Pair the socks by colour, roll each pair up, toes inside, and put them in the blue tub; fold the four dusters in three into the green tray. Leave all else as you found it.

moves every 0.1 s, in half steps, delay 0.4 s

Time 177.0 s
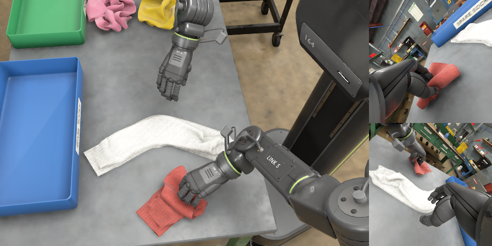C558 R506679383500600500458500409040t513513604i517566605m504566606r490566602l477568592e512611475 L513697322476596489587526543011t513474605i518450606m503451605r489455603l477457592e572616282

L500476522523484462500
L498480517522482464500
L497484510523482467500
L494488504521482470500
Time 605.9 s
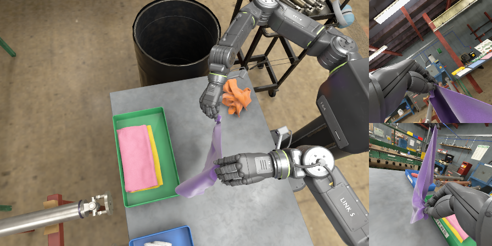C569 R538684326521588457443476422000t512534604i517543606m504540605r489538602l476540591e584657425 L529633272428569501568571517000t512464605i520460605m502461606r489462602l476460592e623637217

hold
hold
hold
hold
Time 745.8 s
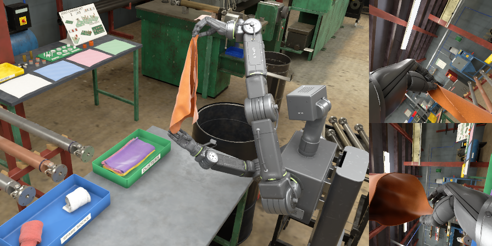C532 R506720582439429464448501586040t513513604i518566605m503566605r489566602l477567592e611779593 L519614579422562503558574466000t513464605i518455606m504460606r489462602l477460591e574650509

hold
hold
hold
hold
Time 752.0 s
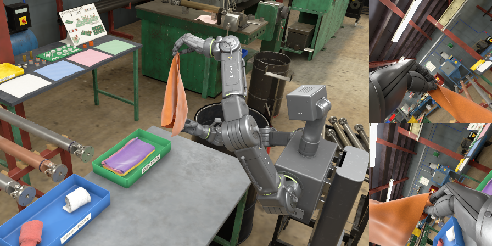C532 R510718590429467437434499575000t513534605i520542606m503541605r489539603l477540592e620755628 L502625557433570525560571464000t513464605i518455606m504460606r489462602l477460591e553652476

R521486530536480485500e532394524 L464544454512510489500e461548451
R521484530536480486500e528402517 L463546457512510489500
R521482530536478488500e526410509 L463548457510510490500e475536468
R520480529538478488500 L461550457510510490500e473552450
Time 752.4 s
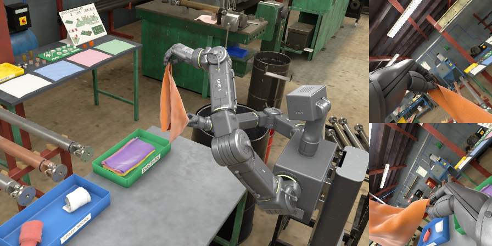C532 R512717594432487428427496569000t513534605i520542606m503541605r489539603l477540592e625734639 L496631550440572535562570463000t513464605i518455606m504460606r489462602l477460591e546658465

R522480528538478488500 L463552457512510489500
R522478526540478486500 L465556458512512489500
R521478524540478486500 L465560460512510489500
R519474523540478488500e499460494 L466562466512510489500
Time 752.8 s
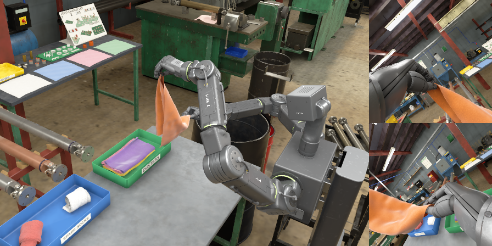C532 R516715599441507419419488558000t513534605i520542606m503541605r489539603l477540592e631717643 L489639543446573543564568465000t513464605i518455606m504460606r489462602l477460591e541666456

R518474519540478488500e495476495 L467564470514510489500
R515472515540478488500e487486495 L470564475514512489500
R513472512540478486500 L474566481512512489500
R507470507540478488500 L477568486512512489500
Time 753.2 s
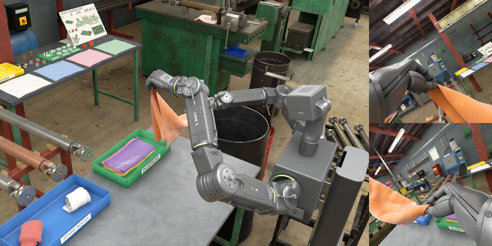C532 R520712604454531417411483543000t513534605i520542606m503541605r489539603l477540592e634706643 L483649537454572551566567465000t513464605i518455606m504460606r489462602l477460591e537676447

R504468501542482495500 L480574492514510487500
R504466499544488503500 L481578496515508485500e497540476
R505460497543494512500 L482582502517508482500
R505454495544498515500 L482586504517508482500
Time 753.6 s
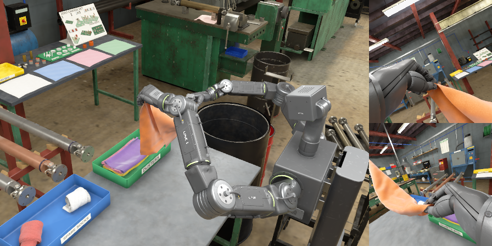C532 R522708607468553422405482527000t513534605i520542606m503541605r489539603l477540592e633702642 L478661533462571560568565466000t513464605i518455606m504460606r489462602l477460591e535685441

R505450493545500519500 L483590506517510482500
R505446493543500520500 L480594504516510480500
R505446495543500520500 L481596506516508480500
R505446495542498518500e507460484 L482594504516508480500
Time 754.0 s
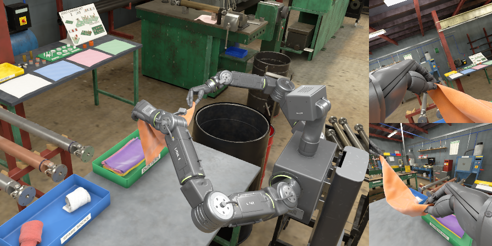C532 R523703608471571436404475515000t513535605i520543606m503541605r489539603l477540592e630696640 L474674533471568568572562469000t513464605i518455606m504460606r489462602l477460591e534692436

R505450495542498518500e507460484 L487590505517508482500
R505452495540500518500 L490584502517508482500
R505458493536506517500 L494578501517506482500
R505464493533512514500 L498572502515504483500
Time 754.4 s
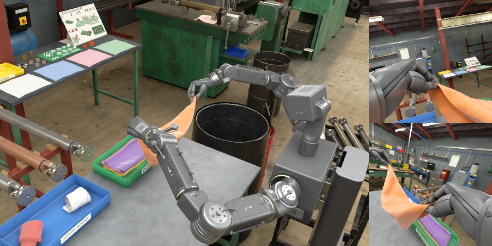C532 R523695607463581456408461506000t513535605i520543606m503541605r489539603l477540592e632689638 L471691534483563576577556470000t513464605i518455606m504460606r489462602l477460591e533700433

R502470491529522510500 L501568504515500483500
R500472490524530507500 L506562507515498485500
R498472488520534506500 L510560510513498485500
R497472484518536507500e498436451 L513556516513498485500
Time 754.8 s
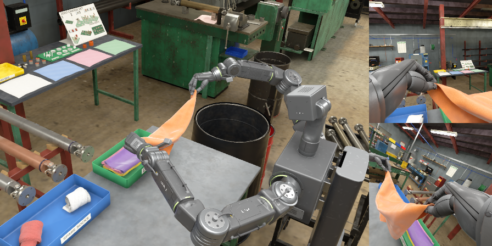C532 R523687607454585476412452497000t513535604i520543606m503541605r489539603l477540592e633682635 L469705535493557582582551472000t513464605i518455606m504460606r489462602l477460591e533706432

R494476483518536507500e491438449 L514554520513496485500
R492478483518534507500e485444448 L517552521513496485500
R490480482517534505500 L517548523512496487500
R490480482517532505500 L517544525512496487500
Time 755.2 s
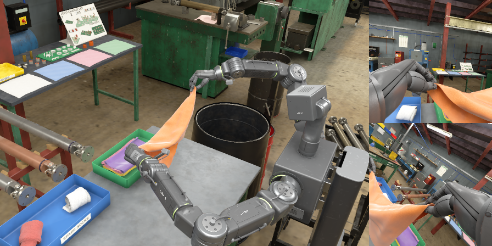C532 R522682606448585496415448504000t513535604i520543606m503541605r489539603l477540592e635673630 L469716536497550587586545477000t513464605i518454606m504460606r489462602l477460591e533710431

R488480480515532505500 L518542527512496487500
R488482480516530507500 L518540527512496487500
R488486480515528505500 L520536527512498487500
R490486480515528505500 L519534525512498489500
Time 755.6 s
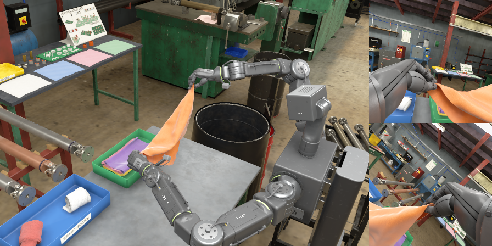C532 R520679604446583516418444516000t513535604i521543606m503541605r489539603l477540592e634663621 L472725540499544590590539482000t513464605i518454606m504460606r489462602l477460591e532718432

R490488480513526505500e457490462 L520530527510498490500
R490490480513526505500e456494464 L520528527510498490500
R488492482513524503500 L518526527510498490500
R489492486511522504500 L517524525508498490500
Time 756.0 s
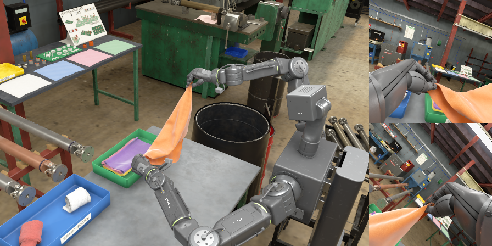C532 R517676601448579533424440525000t513535604i521543606m503541605r489539603l477540592e629657613 L474732545501537593593533486000t513464605i518454606m504460606r489462602l477460591e531728435

R494494489 L512516518
R499498494504508501500 L508506509504498497500
R504498499
hold
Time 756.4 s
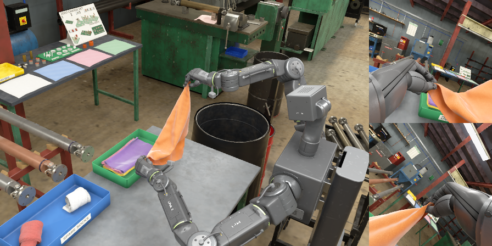C532 R515674598452575546430436531000t513535604i521543606m503541605r489539603l477540592e622655606 L477737549502532595595528489000t513464605i518454606m504460606r489462602l477460591e531736438

L504498501
hold
hold
L505498503
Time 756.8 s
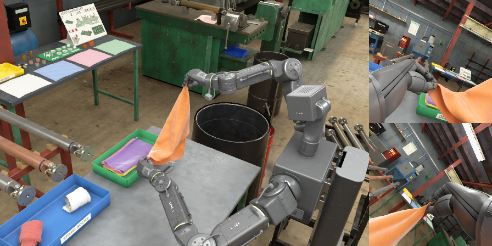C532 R514674597454573551432435533000t513535604i521543606m503541605r489539603l477540592e619654602 L478738551501530596596526491000t513464605i518454606m504460606r489462602l477460591e531740440

R505498503 L505498505
hold
hold
hold
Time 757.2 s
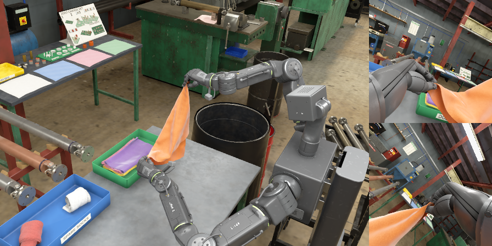C532 R514674597454573551432435533000t513535604i521543606m503541605r489539603l477540592e619654602 L478738551501530596596526491000t513464605i518454606m504460606r489462602l477460591e531740440

hold
hold
hold
hold
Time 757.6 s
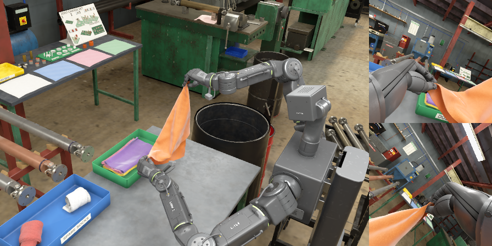C532 R514674597454573551432435533000t513535604i521543606m503541605r489539603l477540592e619654602 L478738552501530596596526491000t513464605i518454606m504460606r489462602l477460591e531740440

hold
hold
hold
hold
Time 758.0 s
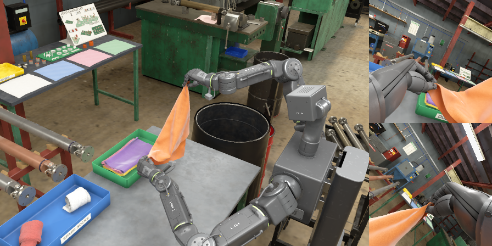C532 R514674597454573551432435533000t513535604i521543606m503541605r489539603l477540592e619654602 L478738552501530596596526491000t513464605i518454606m504460606r489462602l477460591e531740440

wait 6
R504500499504504499500 L503504514e492498512
R502498498509510496500 L503512526e490508522
R501498494513518493500 L502520538e487516535
R499498494516522491500 L501522545e488528543
R498498492518524490500 L500526551
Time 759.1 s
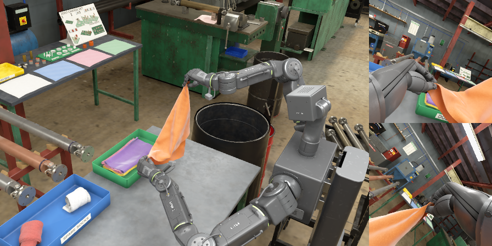C532 R514674597455573551432435533000t513535604i521543606m503541605r489539603l477540592e619654602 L478738552501529596596526491000t513464605i518454606m504460606r489462602l477460591e531740440

R498498492520524490500 L501528557
R498496492522526489500 L502528559498500500500
R498498492522526489500e460500437 L502528559
R497498495520526490500e465498428 L501528555
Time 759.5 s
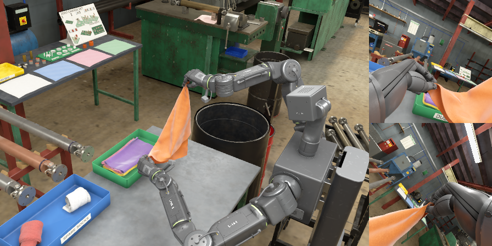C532 R514674597463571560432435535000t513536604i521543606m503541605r489539603l477540592e616653597 L478742558501529596596526491000t513464605i518454606m504460606r489462602l477460591e530742445

R498498492519524492500e471498420 L501528553
R499498494517522492500e474502424 L501524547
R501498494515518493500e478506433 L502520540
R502496498511512496500 L503512526
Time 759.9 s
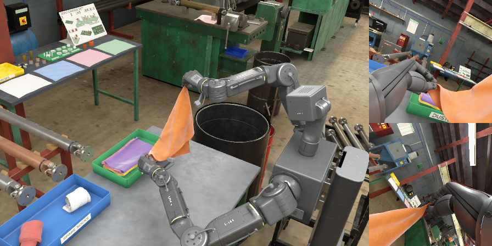C532 R513673596480563575433435537000t513536604i521543606m503541605r489539603l477540592e608653585 L478748569502530595596526490000t513464605i518454606m504460606r489462602l477460591e528749456

hold
hold
hold
hold
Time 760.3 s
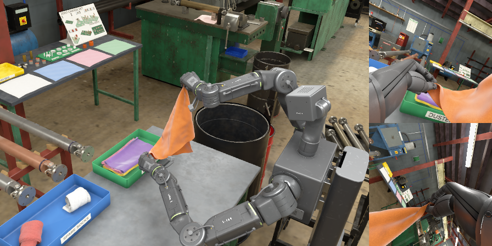C532 R513673595491557582435435538000t513536604i521544606m503541605r489539603l477540592e605653573 L477752576502530595596526490000t513464605i518454606m504460606r489462602l477460591e528753464

Lt502484493i499510496m500505497r500498501l500498501
Lt501498498i499499499m499494499r500493501l498491502
Lt500516500i500484501m500480501r499478501l499478501
Lt500522500i499482499m500479500r500475500l500478500
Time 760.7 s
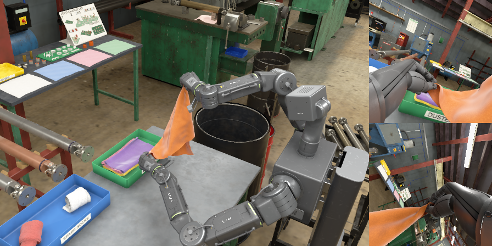C532 R513673595492556582435434538000t513536604i521544606m503541605r489539603l477540592e605653572 L477752577501530595596526490000t513464605i518454606m504460606r489462602l477460591e528753464

Lt500522500i500483499m501486499r500482499
Li500492499m500491499r501491499l501493499
Lt500505500m500495499l501495499
hold
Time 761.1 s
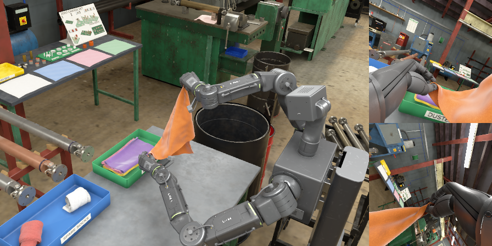C532 R513673595492556582435434538000t513536604i521544606m503541605r489539603l477540592e605653572 L477752577501530595596526490020t513475605i518442606m503443607r488443603l475441593e528753464

hold
hold
L505500503
L505502505
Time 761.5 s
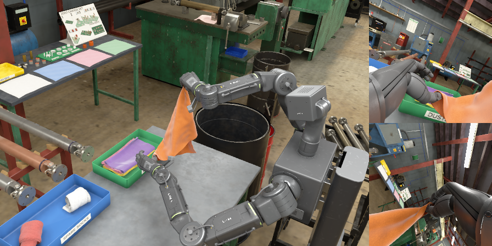C532 R513673595492556582435434538000t513536604i521544606m503541605r489539603l477540592e605653572 L477752577501530595596526490040t513487605i518434605m503435605r489434602l476433592e528753464

L505502505
L505502505
L505498493502498498500
L503490467503496495500
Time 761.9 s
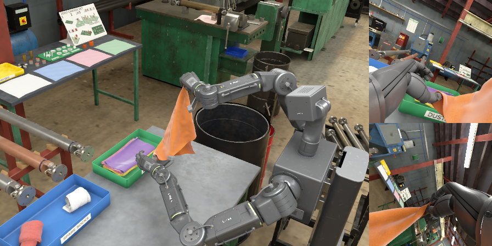C532 R513673595492556582435434538000t513536604i521544606m503541605r489539603l477540592e605653572 L477752577501530595596526490041t513487605i518434605m503434605r489434602l477432592e528753464

L502484442505492493500
L507480427506492491500
L513480426506490489500
L524478430507488486500
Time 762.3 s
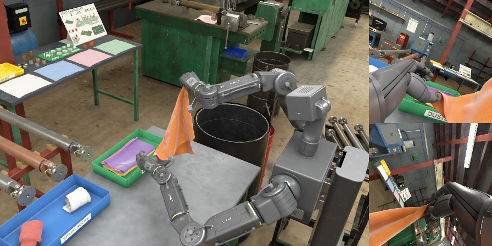C532 R513673595492556582435434538000t513536604i521544606m503541605r489539603l477540592e605653572 L478752577501530595596525491041t513487605i518434605m503434605r489434602l477432592e528754464

L536478437507486486500e523498442
L549474449510484488500
L561472459510482488500
L570470465510480490500
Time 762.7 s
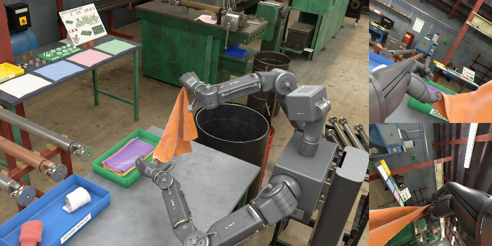C532 R513673595492556583435434538000t514536604i521544606m503541605r489539603l477540592e605653572 L478749564497527596598520497041t513487605i518434605m503434605r489434602l477432592e531753455

L576468470510478490500
L579466476511478492500e519522492
L580466482511480492500
L581466487511482492500
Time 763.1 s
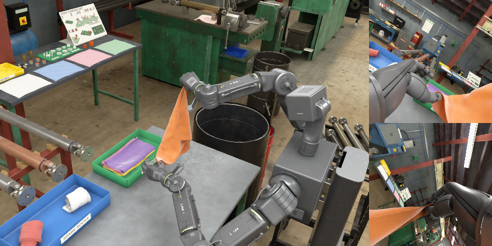C532 R513673595492556582435434538000t514536604i521544606m503541605r489539603l477540592e605653572 L486745555490522597599512508041t513487605i518434605m503434605r489434602l477432592e535754446

L581468496509484492500
L578470502509486494500
L564476505507488494500
L540486504
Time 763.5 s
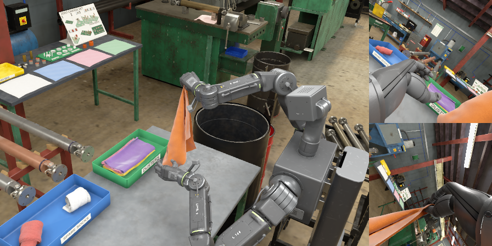C532 R513673595492556582435434538000t514536604i521544606m503541605r489539603l477540592e605653572 L499739551478518596598505521041t513487605i518434605m503434605r489434602l477432592e539758444

L519492502
hold
hold
hold
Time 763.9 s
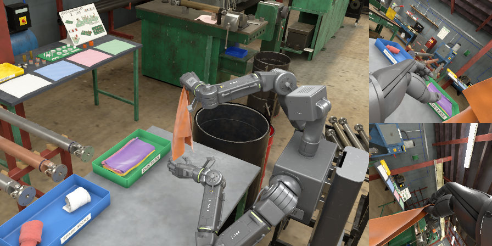C532 R513673595492556582435434538000t514536604i521544606m503541605r489539603l477540592e605653572 L510735551471514595596500529041t513487605i518434605m503434605r489434602l477432592e540764450

hold
hold
hold
hold
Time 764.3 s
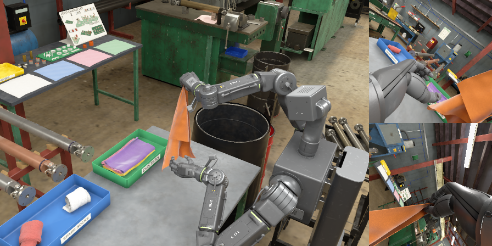C532 R513673595492556583435434538000t514536604i521544606m503541605r489539603l477540592e605653572 L511734551470514594595500530041t513487605i518434605m503434605r489434602l477432592e540765452

hold
hold
hold
hold
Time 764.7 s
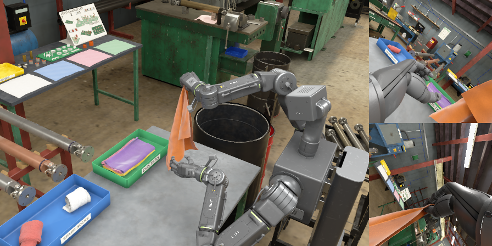C532 R513673595492556582435434538000t514536604i521544606m503541605r489539603l477540592e605653572 L511734551470514595595500530041t513487605i518434605m503434605r489434602l477432592e540765452

hold
hold
hold
hold
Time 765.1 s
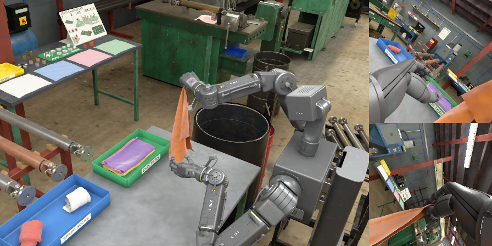C532 R513673595492556582435434538000t514536604i521544606m503541605r489539603l477540592e605653572 L511734551470514595595500530041t513487605i518434605m503434605r489434602l477432592e540765452

hold
hold
hold
hold
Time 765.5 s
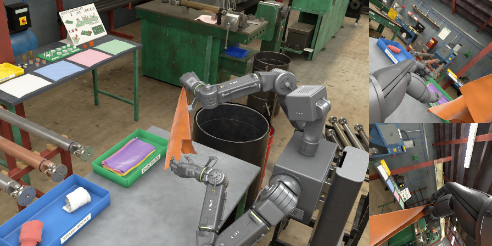C532 R513673595492556582435434538000t514536604i521544606m503541605r489539603l477540592e605653572 L511734551470514595595500530041t513487605i518434605m503434605r489434602l477432592e540765452

hold
hold
hold
hold
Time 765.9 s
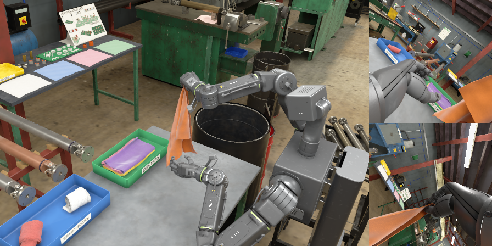C532 R513673595492556582435434538000t514536604i521544606m503541605r489539603l477540592e605653572 L511734551470514595595500530041t513487605i518434605m503434605r489434602l477432592e540765452

hold
hold
hold
hold
